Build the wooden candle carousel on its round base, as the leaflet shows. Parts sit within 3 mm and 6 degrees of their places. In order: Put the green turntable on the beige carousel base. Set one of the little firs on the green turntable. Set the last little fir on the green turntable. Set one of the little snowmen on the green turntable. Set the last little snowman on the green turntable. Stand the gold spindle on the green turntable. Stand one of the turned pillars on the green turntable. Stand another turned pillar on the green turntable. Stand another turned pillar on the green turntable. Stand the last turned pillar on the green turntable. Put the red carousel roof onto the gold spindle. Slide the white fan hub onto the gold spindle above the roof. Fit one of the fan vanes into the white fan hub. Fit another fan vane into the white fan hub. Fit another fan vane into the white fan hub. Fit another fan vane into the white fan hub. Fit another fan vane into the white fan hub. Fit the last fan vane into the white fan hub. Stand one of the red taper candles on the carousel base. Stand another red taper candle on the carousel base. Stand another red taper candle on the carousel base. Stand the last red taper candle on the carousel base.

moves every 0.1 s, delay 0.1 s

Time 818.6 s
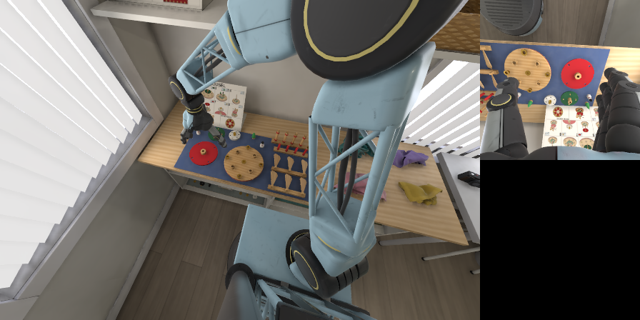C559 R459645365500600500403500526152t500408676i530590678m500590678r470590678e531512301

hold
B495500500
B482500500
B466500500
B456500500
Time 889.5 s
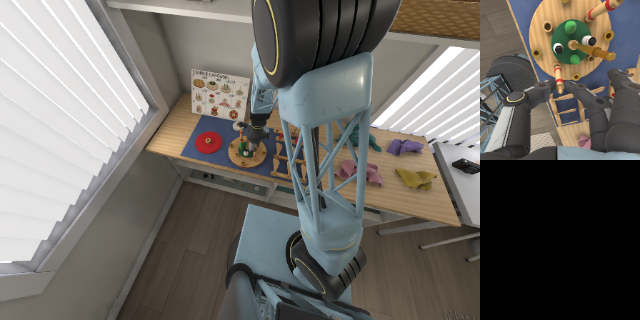C559 R521681381503600506550493586010t500482675i530595676m500515678r470602674e520519309

hold
hold
hold
hold
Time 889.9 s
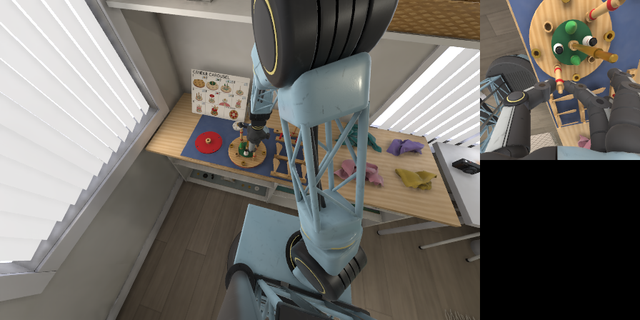C559 R521681381503600506550493586010t500482675i530595676m500515678r470602674e520519309

R500501500
R500502500501500501500
R500503500
R501504500
R500505499
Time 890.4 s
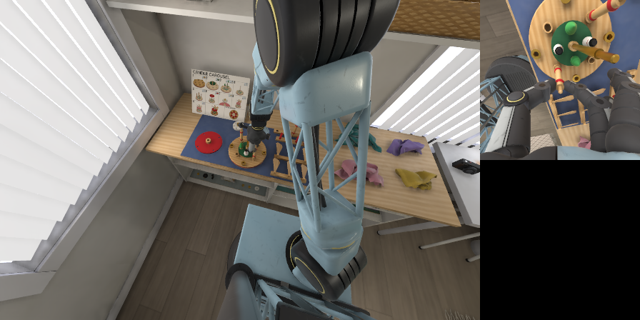C559 R521682381502600507550493586010t500482675i530595676m500515678r470602674e520519310

R500505499
R500505500
R500505500
R500505500
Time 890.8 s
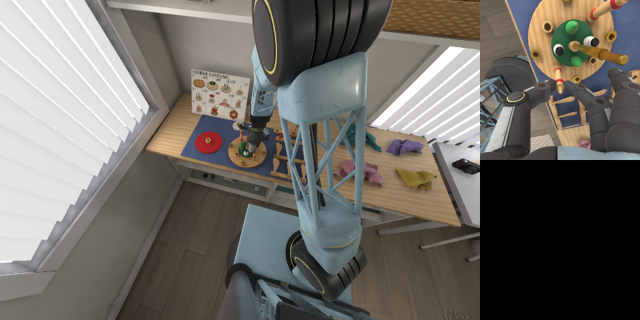C559 R521684381502600507550493586010t500482675i530595676m500515678r470602674e520520312

R501505500
hold
R500500500
hold
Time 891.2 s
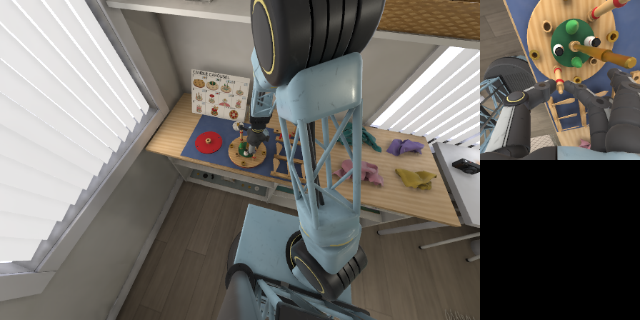C559 R521685381502600507550493586010t500482675i530595676m500515678r470602674e520521312

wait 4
R500499499t500512495m500481492r500506497
Rt500505498m500492497r500502499
R500499500t500499500m500500501r500499500
Rm500501500
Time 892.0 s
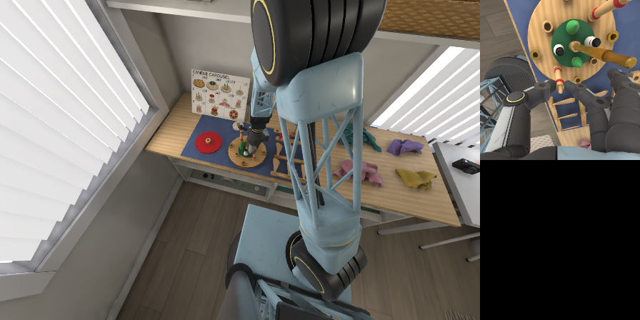C559 R521685381502600507550493586011t500482675i530595676m500516678r470605672e520520312

Rr500498501
R501499500t500499500m500500499r500497502
R501496500t500498500i500505497m500502499r500501500
R501491500t500493500i500511494m500506500r500508495
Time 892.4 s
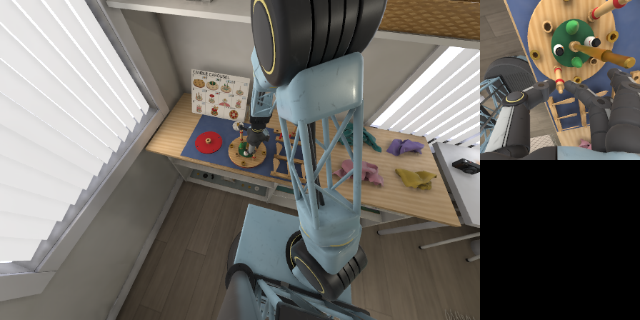C559 R522685381502600507550493586015t500480676i530595676m500518678r470601674e520520312

R501481500t500491500i500516491m500509500r500516489
R505474503t500494500i500515491m500507500r500511492
R517475509500499500500i500513491m500503500r500515489
R531481516499497500500t500499500i500511492
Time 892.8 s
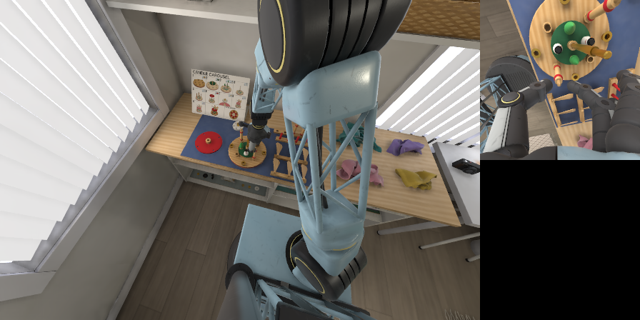C559 R523676382502600507550493586030t500473676i530612666m500526678r470612668e524516307

R545489524499496500500i500508494
R554497528500496500500i500506496
R557502531500495500500i500505497r500505496
R557504532500495499500
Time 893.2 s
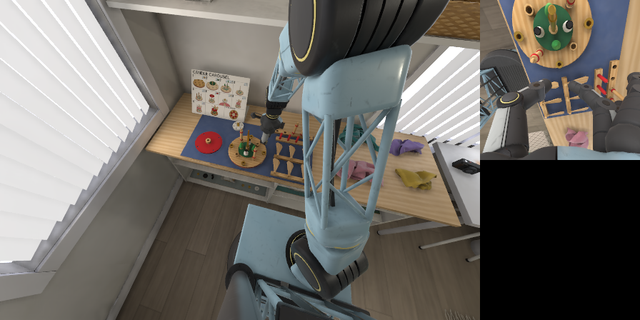C559 R543673393502600506545494589031t500472676i530623658m500526678r470621661e535517314

R557505533500495499500
R556505533500495500500
R557505533500495500500i500501499
R556505533501495500500e526518527
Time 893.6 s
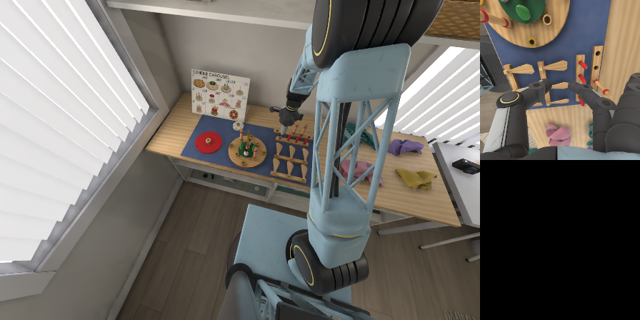C559 R568675407502600505537494593031t500472676i530624658m500526678r470624657e547524327

R555505533501495500500e526520526
R555506533501496499500i500502498e529521525
R554507532501496499500e531522524
R550508530501496500500e529523523
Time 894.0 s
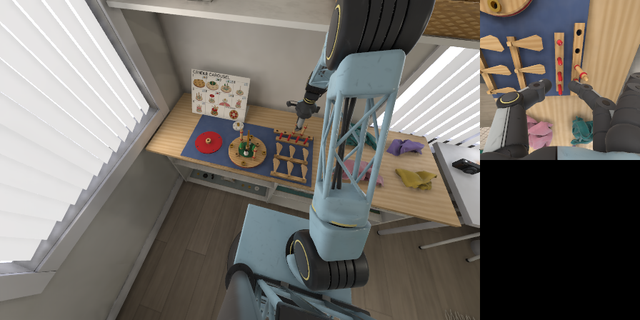C559 R592677422502600506530494595031t500472676i530623658m500526678r470624657e559534338

R537511522501497500500e522521519
R524514514501498499500e515517514
R511519506
R503523502
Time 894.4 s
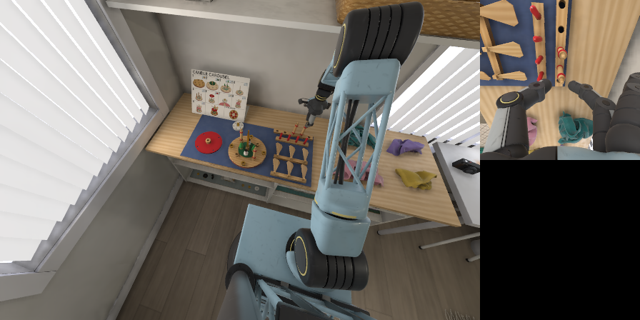C559 R606682431502600506526494596031t500472676i530623659m500526678r470624657e567542345

R500521500
R499514500
hold
hold
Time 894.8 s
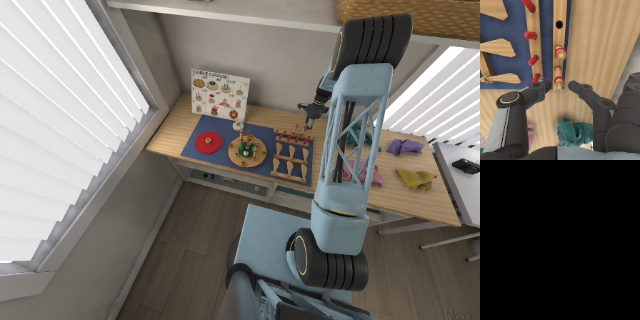C559 R606690431502600506526494596031t500472676i530623659m500526678r470624657e568545348

hold
R500500500
hold
hold
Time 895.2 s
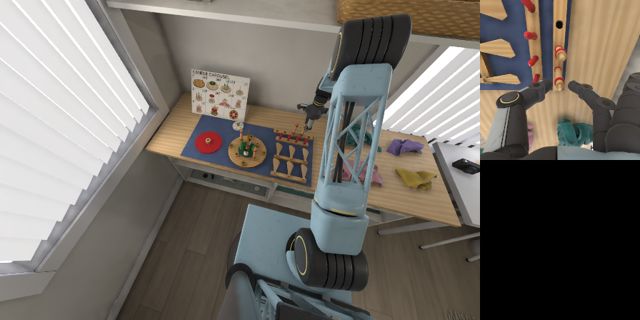C559 R606690431502600506526493596031t500472676i530623659m500526678r470624657e568545348

hold
R499500500
hold
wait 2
R500501499t500501500i500502498m500498500
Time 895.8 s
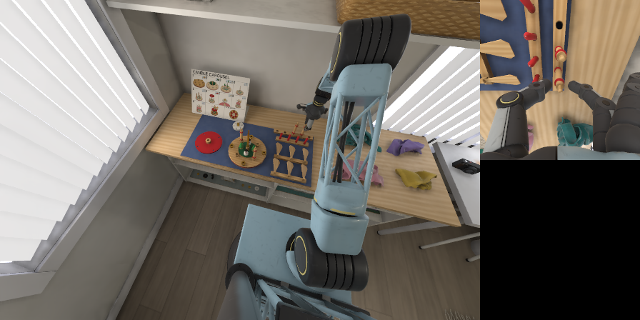C559 R606690431502600506526493596031t500472676i530623659m500526678r470624657e567545348

R499501500500499501500t500505500m500495500
hold
Rt500505500m500495500
Rt500505500m500495500
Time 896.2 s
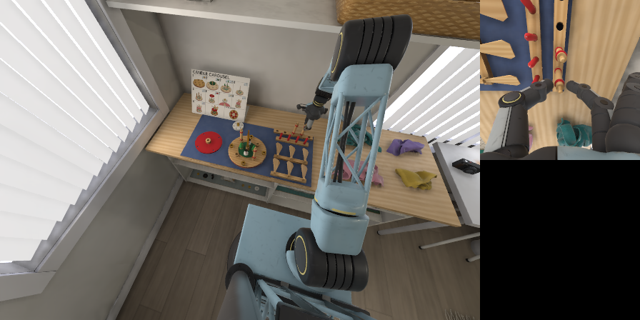C559 R606691431501600506525494597021t500476676i530622659m500521678r470624657e568545348

Rt500505500m500495500
R501500499t500505500m500495500
Rt500505500m500495500
Rt500502499m500496498
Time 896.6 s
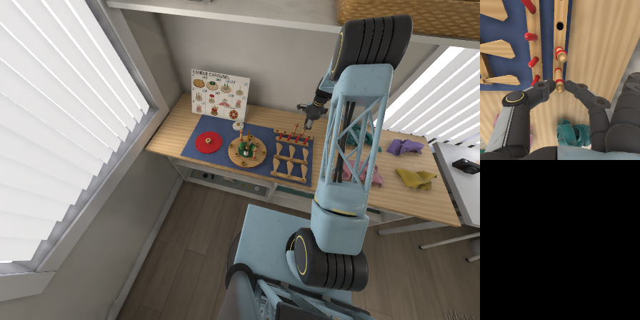C559 R606690431501600506525493596013t500481676i530622659m500517679r470624657e568545348

R500499500t500507497i500499500m500487495r500496503
R500492500t500512495i500495504m500480491r500493506
R500482500t500513494i500493506m500479490r500492506
R497470497t500514494i500494504m500479490r500492506
